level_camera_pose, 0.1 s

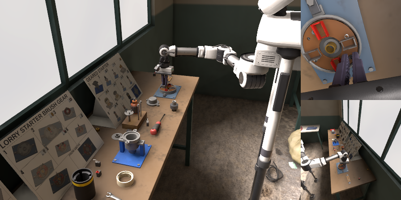R 74 752 1652, 1 100 0, -92 1 40, 8. Base. Camera 793, -1 47 88, 100 3 0
R519688663501600500408501540008 B500500500

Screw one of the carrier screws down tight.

R519688663501600499441501580008
